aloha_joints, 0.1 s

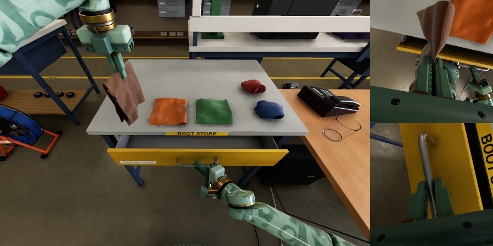R joints 17 36 -57 117 -12 -39 -13, 439 -51 718, 74 53 -42, 50 0 87, 12. L joints 110 31 -75 80 145 -139 102, 582 192 1041, 3 0 -100, -1 -100 0, 3. Torso joints 230. Base. Head 0 49. Camera 193 0 1261, 66 0 -75, 0 -100 0
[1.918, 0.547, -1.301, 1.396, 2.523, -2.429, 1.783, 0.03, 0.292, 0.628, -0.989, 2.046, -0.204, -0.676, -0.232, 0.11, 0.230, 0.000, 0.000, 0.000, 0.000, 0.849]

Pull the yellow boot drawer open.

[1.919, 0.548, -1.301, 1.399, 2.524, -2.429, 1.785, 0.00, 0.271, 0.636, -0.984, 2.064, -0.220, -0.675, -0.228, 0.00, 0.230, 0.000, 0.000, 0.000, 0.000, 0.848]
